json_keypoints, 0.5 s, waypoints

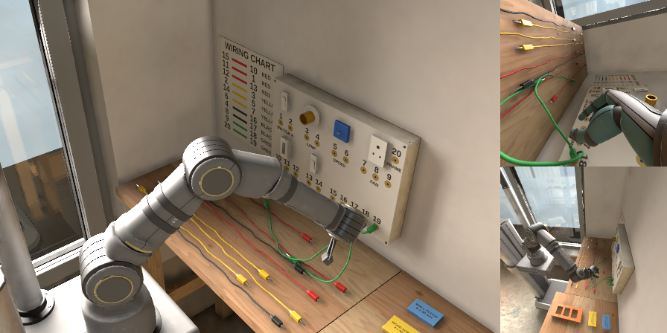R 577 -67 153, 61 6 -79, 2 100 9, 11, tips 12 23 105, 13 55 106, 5 37 63. Base. Camera -183 -690 993, 52 64 -57, 77 -63 0
{"arm": {"points": [503.8, -74.6, 248.4, 576.5, -82.4, 152.0, 577.0, -51.9, 154.8], "thumb": [12.3, 22.9, 104.6], "index": [12.6, 55.4, 105.6], "middle": [5.4, 37.0, 62.7]}, "base": [0.0, 0.0, 0.000]}

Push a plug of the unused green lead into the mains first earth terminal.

{"arm": {"points": [524.2, -36.2, 251.5, 563.4, -26.3, 137.5, 577.0, -1.0, 148.5], "thumb": [12.5, 22.4, 104.8], "index": [12.6, 55.2, 105.4], "middle": [5.3, 36.9, 62.8]}, "base": [0.0, -0.1, 0.000]}
